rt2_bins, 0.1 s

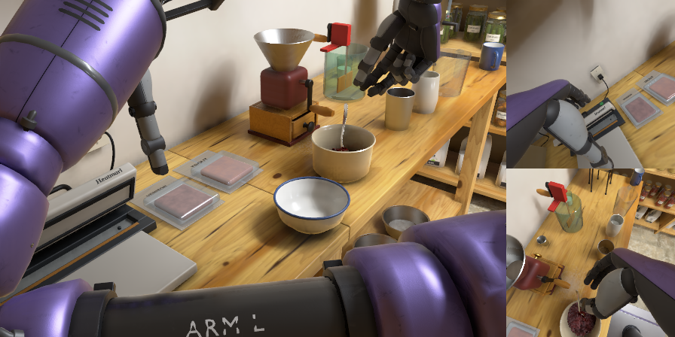R 599 -321 203, 37 52 -77, -2 -83 -56, 40, tips 26 49 218, 41 115 219, 11 115 219, -17 70 116, -37 68 104. L 737 333 248, 0 0 -100, -100 0 0, 168, tips 26 19 216, 37 -182 218, 7 -183 219, -22 -184 213, -49 -181 180. Camera 86 727 613, 57 -65 -50, -77 -64 -3

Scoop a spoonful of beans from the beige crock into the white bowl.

0 128 127 123 131 130 120 194 128 128 128 128 128 128 128 128 128 128 128 128 128 128 128 128 128 128 128 128 128 0 128 128 128 128 128 128 128 128 128 128 128 128 128 128 128
